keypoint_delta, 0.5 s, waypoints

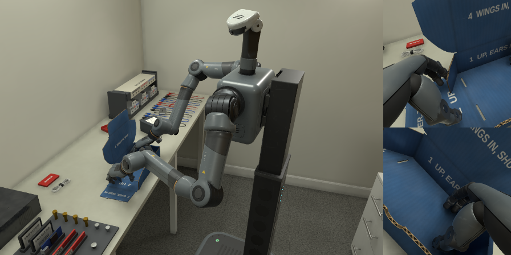R -241 847 1318, 0 100 -1, -100 0 3, 61, tips 17 8 124, 27 84 125, 6 86 124, -16 87 121. L -298 820 1110, 10 91 41, 97 1 -26, 63, tips 17 -8 123, 27 -88 125, 6 -86 124, -16 -86 121. Base. Camera 865, 1 45 90, 100 -2 0

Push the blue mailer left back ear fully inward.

R500518501510498500501503500t500504500i501505500m500501501r500500500 L511497590492507484501508482t499500501i500503500m500500500r500500500
